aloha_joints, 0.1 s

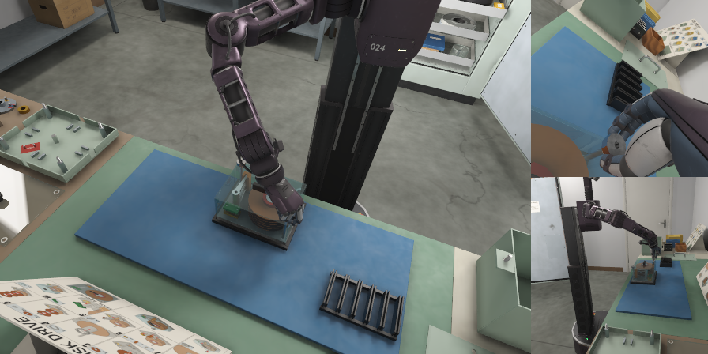R joints 78 54 -108 86 113 -31 -46, 511 -206 132, 0 -1 -100, 51 86 -1, 18, tips 13 22 104, 20 52 105, 6 53 106, -9 35 47, -18 35 43. Torso joints 827. Base. Camera 995 -226 799, -67 -6 -74, -14 99 5
[1.357, 0.949, -1.881, 1.499, 1.965, -0.541, -0.799, 0.23, 0.013, 0.022, 0.104, 0.020, 0.052, 0.105, 0.006, 0.053, 0.106, -0.009, 0.035, 0.047, -0.018, 0.035, 0.043, 0.827, 0.000, 0.000, 0.000]

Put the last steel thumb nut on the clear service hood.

[1.488, 0.946, -2.098, 1.616, 1.566, -0.345, -0.146, 0.05, 0.013, 0.033, 0.101, 0.020, 0.048, 0.104, 0.005, 0.047, 0.103, -0.009, 0.036, 0.047, -0.018, 0.036, 0.043, 0.827, 0.000, 0.000, 0.000]
